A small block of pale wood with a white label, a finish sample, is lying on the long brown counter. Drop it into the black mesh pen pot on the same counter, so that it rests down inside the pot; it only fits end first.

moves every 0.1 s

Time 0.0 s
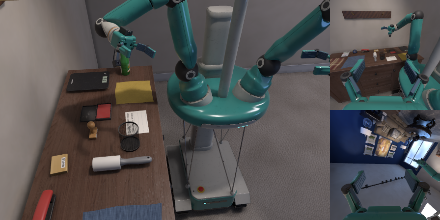C541 R482601432566507425568536564096e509573497 L613601422401507508509506599096e657581486

R500499500 L500499500
R496503499501501501500
R489510497504502501500
R479519493507503502500
R470528490509505503500
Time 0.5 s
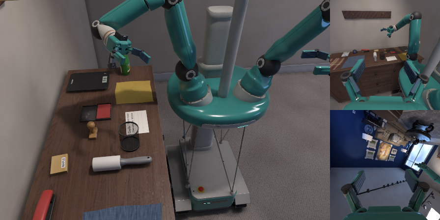C541 R477606431564513424569534564096e505574495 L613601422401507508509506599096e657581486

R464533487511506504500
R461534486512507504500
R460533486512507504500
R460532487512507503500
R460532487512508503500
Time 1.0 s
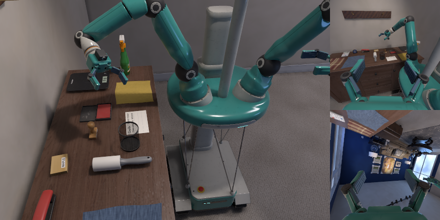C541 R454626422552536422575524561096e489580490 L613601422401507508509506599096e657581486

R460532486512508503500
R460531486512508503500
R459532487512508503500
R459532487512508503500
R460532487512509503500
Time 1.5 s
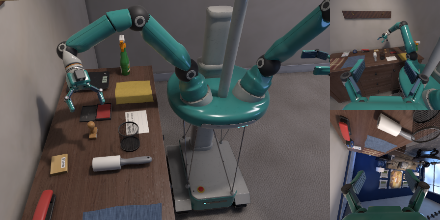C541 R431645415539556427583514555096e474590484 L613601422401507508509506599096e657581486

R461533487512509502500
R462533487512509502500
R462535487512509502500
R463536487512509502500
R466538488512509502500
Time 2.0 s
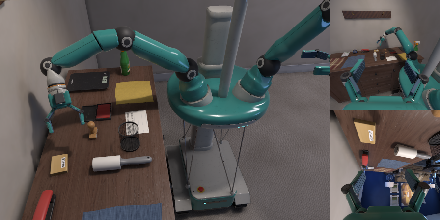C541 R411665408526573436590505543096e461606475 L613601422401507508508506599096e657581486

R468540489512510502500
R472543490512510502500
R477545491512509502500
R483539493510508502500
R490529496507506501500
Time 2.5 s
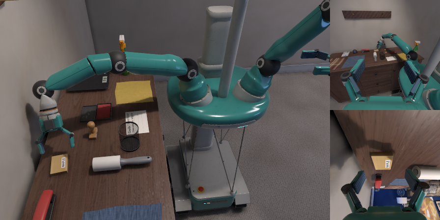C541 R399686403515585449595501530096e453627465 L613601422401507508509506599096e657581486

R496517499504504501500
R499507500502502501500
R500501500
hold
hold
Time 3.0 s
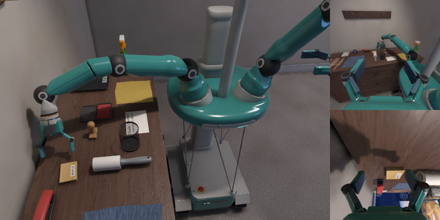C541 R398691403513587452596500527096e453629464 L613601422401507508509506599096e657581486

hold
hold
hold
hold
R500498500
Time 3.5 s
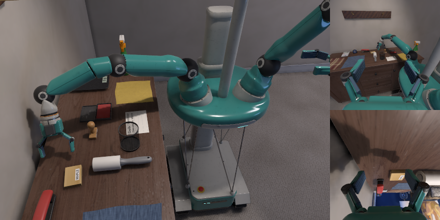C541 R398691403513587452596500527096e453629464 L613601422401507508509506599096e657581486

R500497500
hold
hold
R501499500500500499486
R508498496496501499500
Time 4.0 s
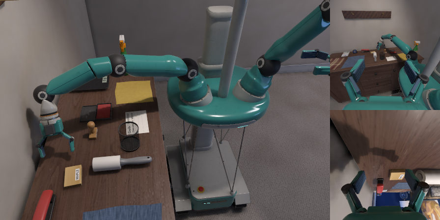C541 R398691402513586451596500526093e453629464 L613601422401507508509506599096e657581486

R517497490492501498500
R529495483487501496500
R536498478483502495500
R531508479487502497500
R521517484493501498500
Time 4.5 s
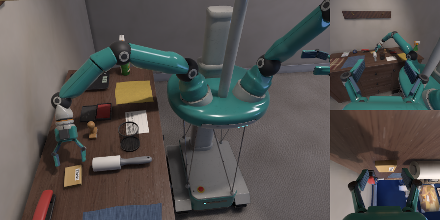C541 R414693392516572433597500524082e458617466 L613601422401507508509506599096e657581486

R510517489
R504512494499500500466
R501505498
hold
hold
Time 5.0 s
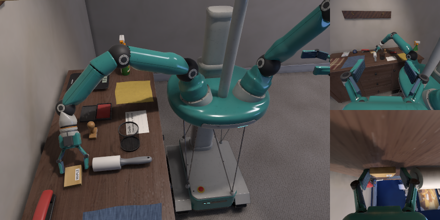C541 R415697390517571431597500523071e457619464 L613601422401507508509506599096e657581486

hold
hold
hold
hold
hold
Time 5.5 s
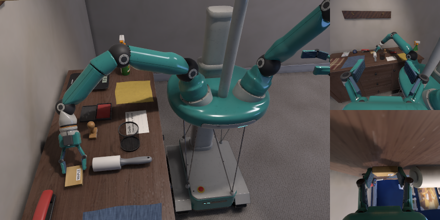C541 R415697390517571431597500523059e457619464 L613601422401507508509506599096e657581486

hold
R500495500
R500486501500499502500
R503470503502496506500
R507458506506491510500
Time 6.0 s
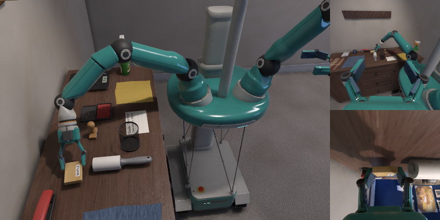C541 R416688391515573434596505528059e459614465 L613601422401507508509506599096e657581486

R512455508512487514500
R516458510516484517500
R520462514518483518500
R523465517519484518500
R527469519520485517500
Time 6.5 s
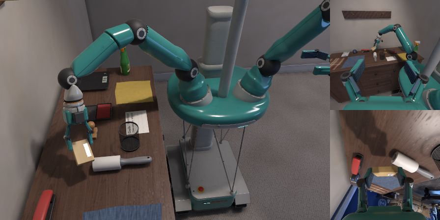C541 R427667398503593463578521558059e473597468 L613601422401507508509506599096e657581486

R530472520520485517500
R532477521519484518500
R532480522519483518500
R532484522518482518500
R531487521516481519500
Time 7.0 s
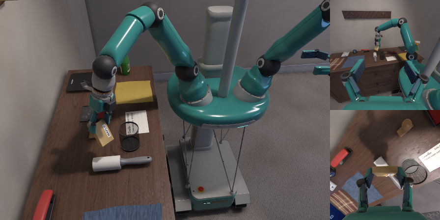C541 R444657409475597493548518586059e488583475 L613601422401507508509506599096e657581486

R531489520514481519500
R530491519513480519500
R528494518512479519500
R526496517511479518500
R525498516509478518500
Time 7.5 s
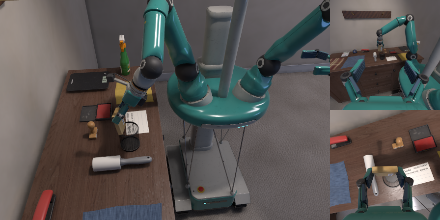C541 R458654418446584498509508599059e496577486 L613601422401507508509506599096e657581486

R524500514507478517500
R518501511506482513500
R512502508504488509500
R506502504502493505500
R503500502501497502500
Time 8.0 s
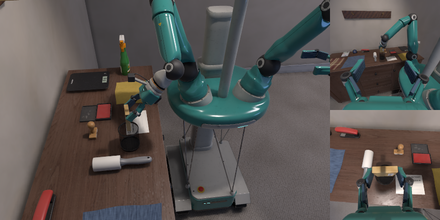C541 R467655423430570486479498598059e497576492 L613601422401507508509506599096e657581486

R501499501
hold
hold
R498502500
R497507500501500499500
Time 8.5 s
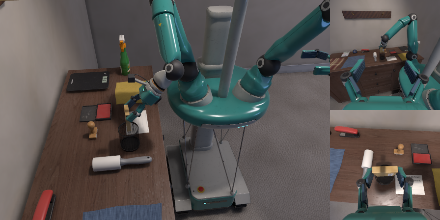C541 R467656423430570487479497598059e497576491 L613601422401507508509506599096e657581486

R498518500
R500527500501499498500
R500529500
R500524500
R501515501
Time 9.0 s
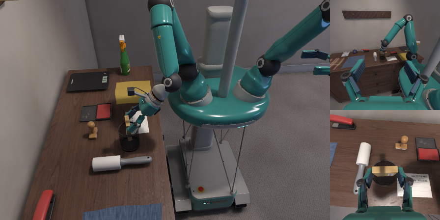C541 R467669423432572487478496597059e496578483 L613601422401507508509506599096e657581486

R501507501
R500502501
hold
R500499500
hold
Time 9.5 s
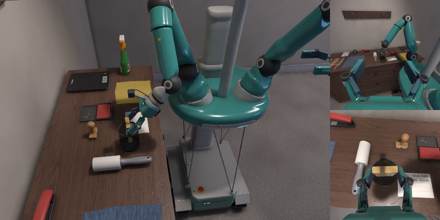C541 R467671423432572487478497597059e496578481 L613601422401507508509506599096e657581486

R500499500500500500514
hold
hold
hold
hold
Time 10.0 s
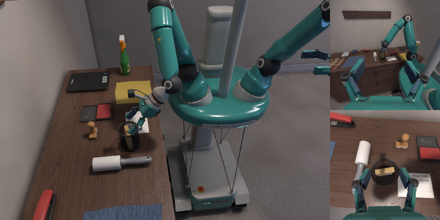C541 R467671423432572487478497597073e496578481 L613601422401507508509506599096e657581486

hold
R500498501500500500523
R502493501
R506485502
R513473503
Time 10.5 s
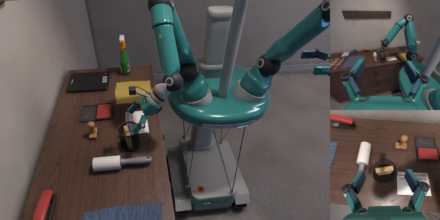C541 R468668423432572487478497597096e497577483 L613601422401507508509506599096e657581486

R519462504
R522457505
R523459505
R519469504
R512480502
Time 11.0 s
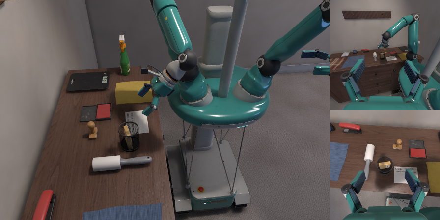C541 R480647426432572487478497597096e497576495 L613601422401507508509506599096e657581486

R505490501
hold
hold
hold
hold
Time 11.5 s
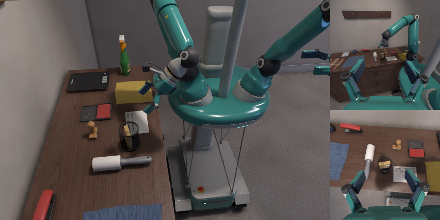C541 R480646426432572487478497597096e497576496 L613601422401507508509506599096e657581486

hold
hold
hold
hold
hold
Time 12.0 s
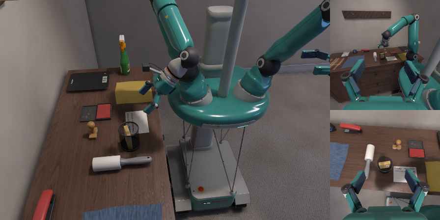C541 R480646426432572487478497597096e497576496 L613601422401507508509506599096e657581486

hold
hold
hold
hold
hold
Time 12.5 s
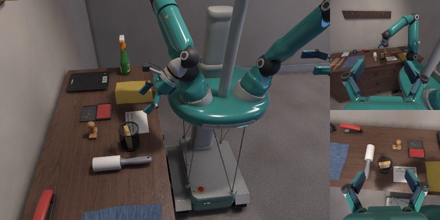C541 R480646426432572487478497597096e497576496 L613601422401507508509506599096e657581486

done
